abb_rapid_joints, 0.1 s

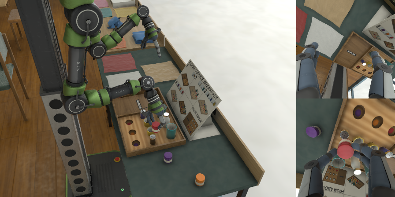R joints -13 -21 114 -39 -80 -106, 356 -230 145, 0 -1 -100, -52 85 -1, 34, tips 0 -28 145, 12 22 146, -12 24 147. L joints 16 -1 123 40 -106 121, 447 252 303, 0 0 -100, 50 -87 0, 126, tips 0 75 145, 12 -74 147, -12 -74 147. Torso joints 811. Base. Camera 101 -1199 1135, 17 76 -63, 97 -22 -1
T_ROB_R: MoveAbsJ [-12.6,-21.0,113.7,-38.6,-80.1,-106.3], vmax, fine, tool0;
T_ROB_R: g_MoveTo 34.3;
T_ROB_R: Set_thumb [0.0,-28.1,145.1];
T_ROB_R: Set_index [11.5,22.4,146.1];
T_ROB_R: Set_middle [-11.5,24.2,146.5];
T_ROB_L: MoveAbsJ [15.6,-0.8,122.6,40.3,-105.7,121.3], vmax, fine, tool0;
T_ROB_L: g_MoveTo 126.1;
T_ROB_L: Set_thumb [0.0,75.2,145.4];
T_ROB_L: Set_index [11.5,-74.1,146.5];
T_ROB_L: Set_middle [-11.5,-74.1,146.5];
Set_torso [811.2];
Set_base [0.0,0.0,0.0];

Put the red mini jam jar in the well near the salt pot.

T_ROB_R: MoveAbsJ [-24.4,-23.7,115.4,-39.5,-85.4,-98.6], vmax, fine, tool0;
T_ROB_R: g_MoveTo 19.6;
T_ROB_R: Set_thumb [0.0,-18.7,142.9];
T_ROB_R: Set_index [11.5,14.6,144.1];
T_ROB_R: Set_middle [-11.5,15.3,144.4];
T_ROB_L: MoveAbsJ [15.6,-0.7,122.5,40.3,-105.7,121.3], vmax, fine, tool0;
Set_base [-0.2,0.0,0.0];
